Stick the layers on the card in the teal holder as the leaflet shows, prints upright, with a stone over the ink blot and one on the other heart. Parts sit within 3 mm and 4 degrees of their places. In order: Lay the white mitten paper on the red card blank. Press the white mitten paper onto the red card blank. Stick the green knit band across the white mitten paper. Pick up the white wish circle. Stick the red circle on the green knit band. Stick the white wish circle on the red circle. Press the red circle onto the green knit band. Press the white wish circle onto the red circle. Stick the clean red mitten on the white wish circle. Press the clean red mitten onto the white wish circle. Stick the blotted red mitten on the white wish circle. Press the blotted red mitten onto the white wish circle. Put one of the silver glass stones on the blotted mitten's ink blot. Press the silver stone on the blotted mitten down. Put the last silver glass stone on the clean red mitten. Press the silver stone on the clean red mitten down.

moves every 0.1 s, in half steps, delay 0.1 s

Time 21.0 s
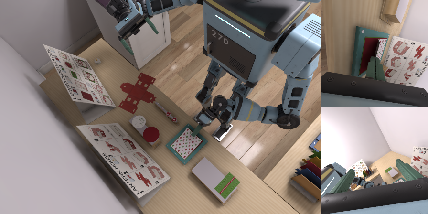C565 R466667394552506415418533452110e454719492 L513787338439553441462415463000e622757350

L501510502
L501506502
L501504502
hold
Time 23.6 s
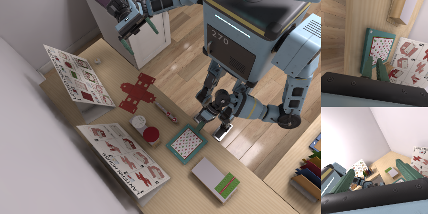C565 R466667394552506415418533452110e454719492 L517784344448570451449429452003e618757349

L473504495523500475500
L470512493520500478500
L474520492514500485500
L480526492508498493500
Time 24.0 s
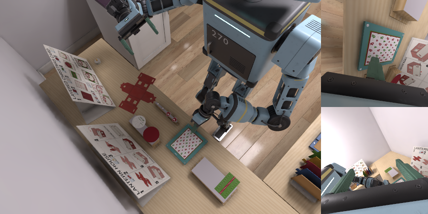C565 R466668394552506415418533452110e454719492 L511785343462585464438447442000e605756348

L488526496
L493522498500500500500
L497516497
L494510494
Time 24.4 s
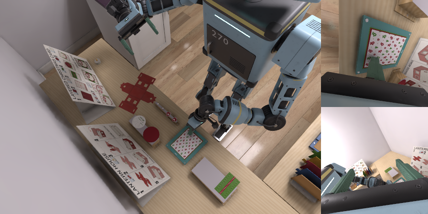C565 R466667394552506415418533452110e454719492 L509790342464587466437450440000e604756349

L487504487
L478502478
L466504467
L461504461
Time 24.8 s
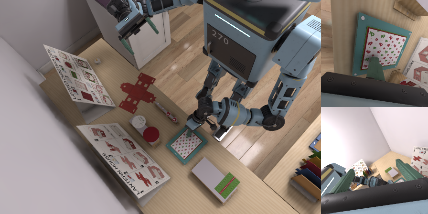C565 R467667394552506415418533452110e454719492 L505791339464587466437450440000e600755347

L458504457
L460504457
L469504458
L479502458
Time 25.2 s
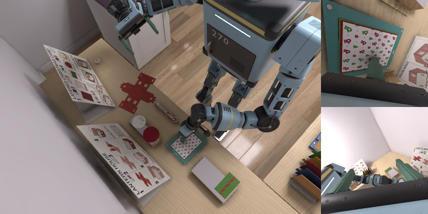C565 R467667394552506415418533452110e454719492 L497791330464587466437451440000e593752345

L498502463
L515502463
L530502471
L536502481
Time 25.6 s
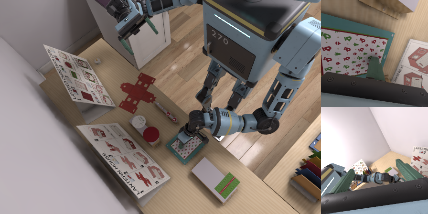C565 R466668394552506415418533452110e454719492 L497791323464587466437450440000e596751341

L538502500
L538502519
L541502532
L541502539
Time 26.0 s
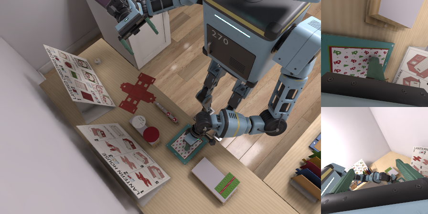C565 R466667394552506415418533452110e454719492 L506791324464587466437450441000e604752341

L540502541
L536502538
L532502531
L526502525
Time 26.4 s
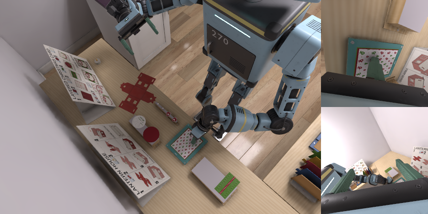C565 R466668394552506415418533452110e454719492 L514791331463586465437450441000e611754344

hold
hold
hold
L501494502
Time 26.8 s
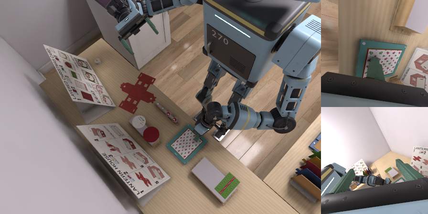C565 R466667394552506415418533452110e454719492 L516791334464586465437450441000e613755344

L500482500500500500540
L504464492503496501540
L509454484506488504540
L518456473509480508540
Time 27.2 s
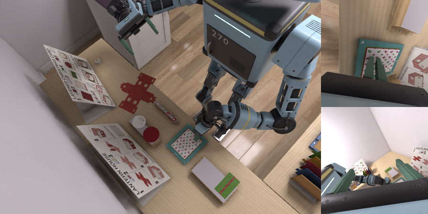C565 R466667394552506415418533452110e453719492 L517785333464587466439450438021e613754343

L524464466511474509540
L527470463511470509534
L529474461511468509500
L530480458512468511500
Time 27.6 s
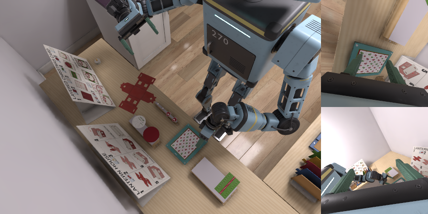C565 R466667394552506415418533452110e454719492 L523777325465587466457453423076e616753342

L530484458512468511500
L531488460512470511500
L531490460512470511500
L530490458512468511500
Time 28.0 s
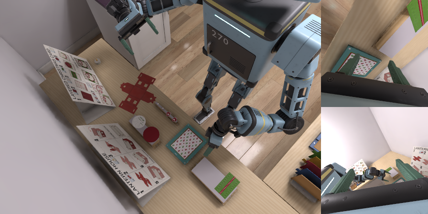C565 R466667394552506415418533452110e454719492 L530774316466588466481458411076e621753343

L530492458512468511500
L529494461514468510500
L529496461514468510500
L530498458512468511500
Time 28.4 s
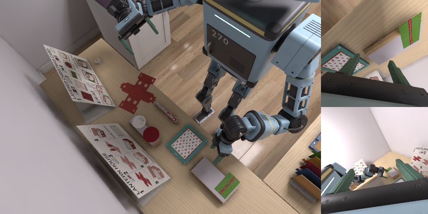C565 R466667394552506415418533452110e454719492 L536772307467588467507467406076e623754344

L530498458512468511500
L531498460512468511500
L531500460512468511500
L530504458512468511500
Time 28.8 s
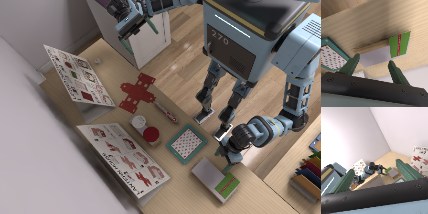C565 R466667394552506415418533452110e454719492 L543772298468589468532478408076e625754346

L528504459512470511500
L529506461512470511500
L529510461512470511500
L526514464511472509500
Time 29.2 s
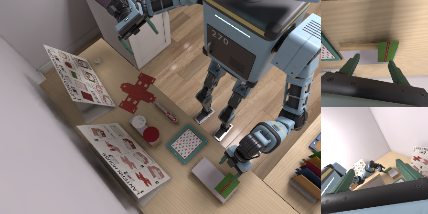C565 R466667394552506415418533452110e454719492 L550773289468589469555491417076e625755347

L521516469509476508500e491506510
L516520478506482504500
L512522485503490503500
L506514494503494501500
